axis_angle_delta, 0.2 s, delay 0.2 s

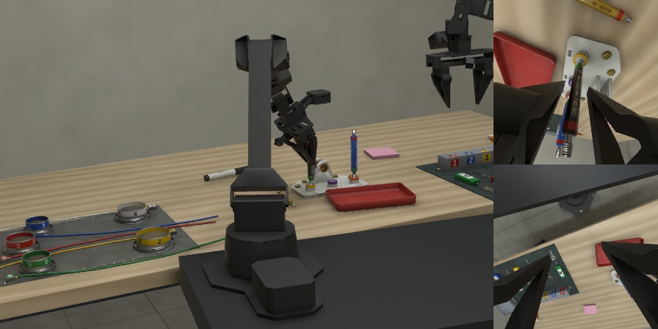R 286 -41 255, -3 -1 -100, -3 100 -1, 66. L 529 222 91, 4 -43 -90, 99 12 -1, 30. Camera -1266 807 638, 93 -22 -28, -25 -97 -4

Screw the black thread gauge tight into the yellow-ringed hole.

right position: 0.0 0.0 0.0
left position: 0.2 0.0 -0.2; rotation: -0.06 0.20 0.98 2.3
